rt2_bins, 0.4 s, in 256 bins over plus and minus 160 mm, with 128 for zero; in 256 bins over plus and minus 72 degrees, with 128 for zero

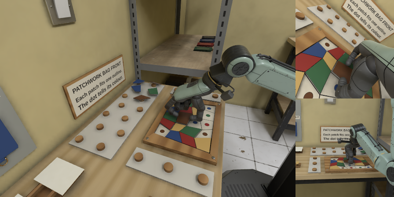R 484 -62 3, 1 -4 -100, 92 -40 2, 24, tips 22 26 129, 22 85 131, 8 54 76, -13 52 68. Base. Camera 606 403 384, 2 -85 -53, -100 1 -4

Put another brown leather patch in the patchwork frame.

0 128 128 128 128 128 128 195 128 123 129 128 134 129 128 128 129 128 127 129 128 128 128
